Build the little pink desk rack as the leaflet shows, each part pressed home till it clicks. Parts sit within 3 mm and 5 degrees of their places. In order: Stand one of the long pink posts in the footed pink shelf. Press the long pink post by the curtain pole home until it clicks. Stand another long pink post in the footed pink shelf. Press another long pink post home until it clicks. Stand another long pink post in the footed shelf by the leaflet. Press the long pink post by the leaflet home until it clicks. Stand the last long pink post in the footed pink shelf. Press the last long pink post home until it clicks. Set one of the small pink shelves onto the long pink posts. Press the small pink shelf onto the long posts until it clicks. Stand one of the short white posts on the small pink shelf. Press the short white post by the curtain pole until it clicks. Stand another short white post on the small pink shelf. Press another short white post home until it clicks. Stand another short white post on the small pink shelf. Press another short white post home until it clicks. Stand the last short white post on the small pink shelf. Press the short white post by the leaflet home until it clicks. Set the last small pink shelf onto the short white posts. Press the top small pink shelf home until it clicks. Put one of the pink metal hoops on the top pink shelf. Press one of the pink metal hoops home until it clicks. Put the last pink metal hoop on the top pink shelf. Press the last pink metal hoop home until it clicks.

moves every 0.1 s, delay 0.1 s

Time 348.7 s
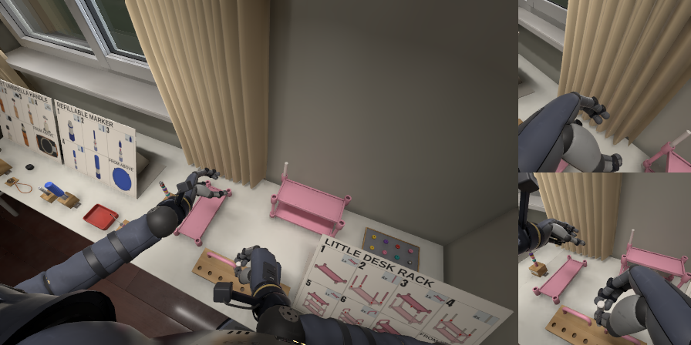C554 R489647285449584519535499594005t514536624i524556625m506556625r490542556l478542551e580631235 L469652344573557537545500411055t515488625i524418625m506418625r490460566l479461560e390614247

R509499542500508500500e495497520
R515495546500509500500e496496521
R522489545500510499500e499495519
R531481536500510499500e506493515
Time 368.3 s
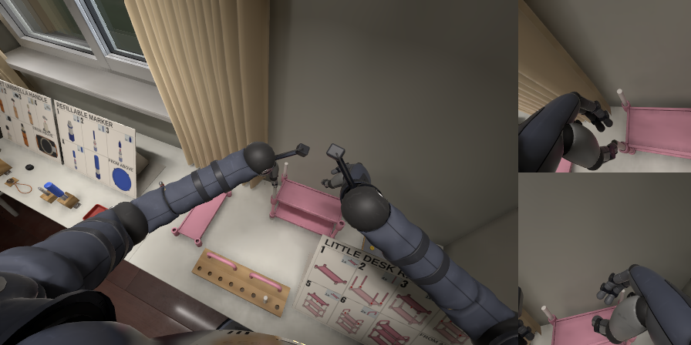C554 R546622331463581546578500562024t515527624i524566625m506566625r490540566l479539559e601616246 L511650345524596489509486401024t515473624i524434625m506434625r490460566l479461559e428615292

R501456500500482500500e522476514 L489497451501509495500
R501456501500481500500e522473514 L489500448501510494500
R501456502499482500500e519473515 L490500449501510494500
R501456502499482500500 L490500448501510494500
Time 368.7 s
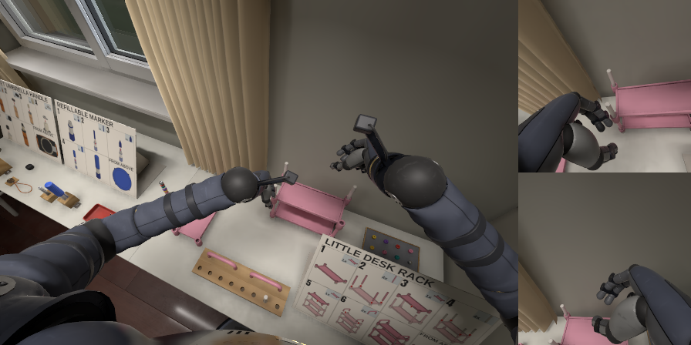C554 R546603331453581535559500581024t515527624i524566625m506566625r490540566l479539559e610606253 L506649323530595487494488401024t515473624i524434625m506434625r490460566l479461559e414617283

R501456502500481501500 L489501448501510494500
R501456501500481501500 L489501447501510495500e469496474
R501457501500482500500 L490501448501510495500e470493475
R501461502500484500500 L490504449500510494500e469491472
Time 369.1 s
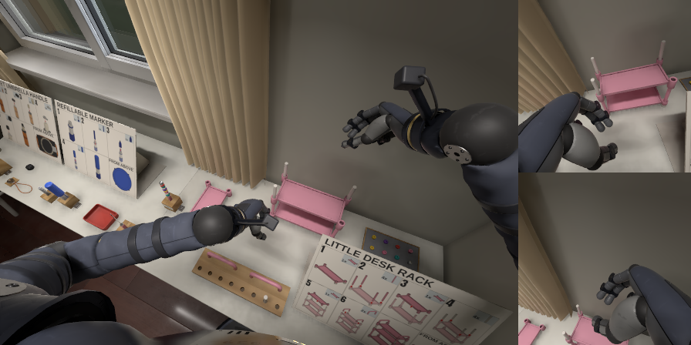C554 R547584331445581521535500594024t515527624i524566625m506566625r490540566l479539559e615595259 L502649301535592484478492403024t515473624i524434625m506434625r490460566l479461559e400616271

R501466502500486500500 L490510450500511493500e469488470
R501476501500489500500 L490520455500512493500e470486472
R501484501500493501500 L491531462500513492500e475485476
R501493501500496501500 L494542473500512492500e483488484
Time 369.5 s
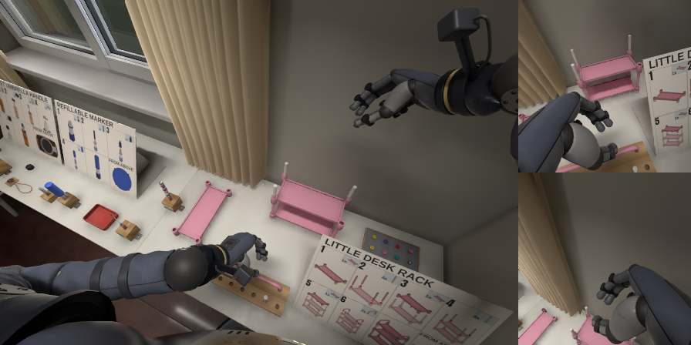C554 R547573331443581512520500598024t515527624i524566625m506566625r490540566l479539559e616589263 L499655283540589479463495407024t515473624i524434625m506434625r490460566l479461559e391612261

L496548483500511493500
L498547493499510494500
L499542499499508495500
L500532502500506497500
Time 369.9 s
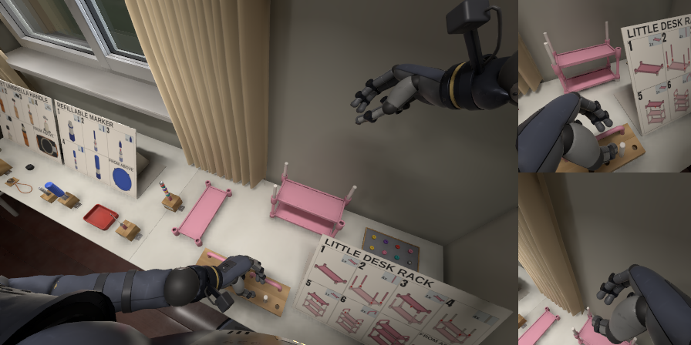C554 R547572331442581510518500598024t515527624i524566625m506566625r490540566l479539559e616589264 L497677276545584471447499415024t515473624i524434625m506434625r490460566l479461559e387610257

L499522501500504498500
L500510501
L500503500
hold
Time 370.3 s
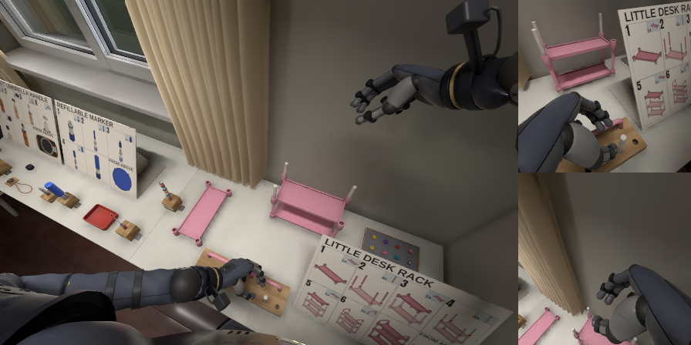C554 R547572331442581510518500598024t515527624i524566625m506566625r490540566l479539559e616589264 L497683276546583469444500417024t515473624i524434625m506434625r490460566l479461559e389611258

hold
L504508497
L509515494
L511518492
R500499500 L510518493
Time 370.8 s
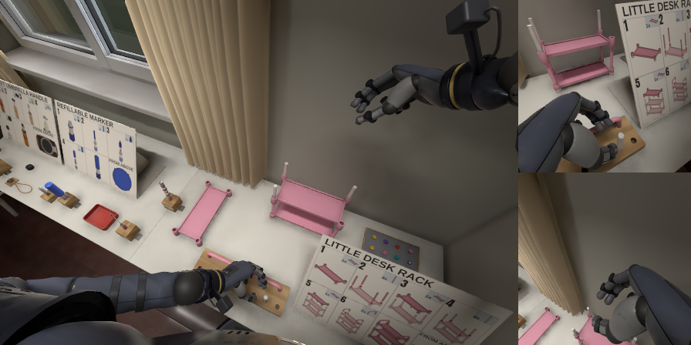C554 R547572331442581510518500598024t515527624i524566625m506566625r490540566l479539559e617589264 L500687275546583469444500417024t515473624i524434625m506434625r490460566l479461559e393615255

L509517494
L508513495
L504508497
hold
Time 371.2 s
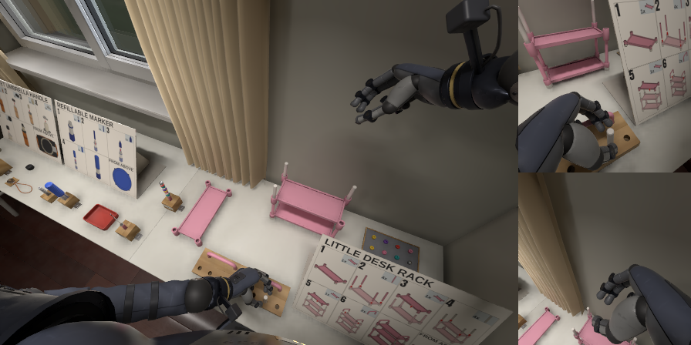C554 R547572332442581510518500598024t515527624i524566625m506566625r490540566l479539559e616589264 L503693272546583469444500417024t515473624i524434625m506434625r490460566l479461559e397619253

L500500500
Lt500495500i500504500m500504500
Li500505500m500505500
Lt500495500i500505500m500505500
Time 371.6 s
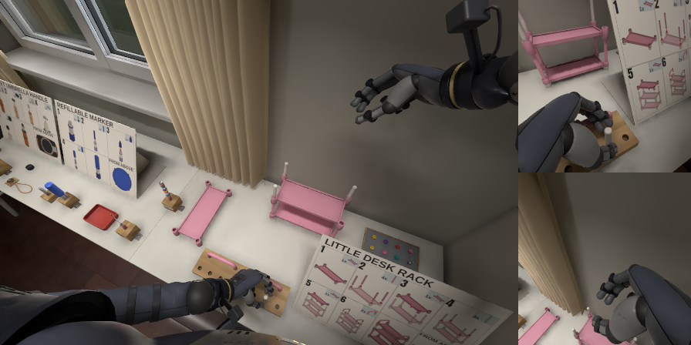C554 R547572332442581510518500598024t515527624i524566625m506566625r490540566l479539559e616589264 L503694272546583469444500417020t515471625i524436625m506435625r490460566l479461559e397619253

Lt500495500i500505500m500505500
Lt500495500i500505500m500505500
Lt500495500i500505500m500505500
Lt500495500i500505500m500505500
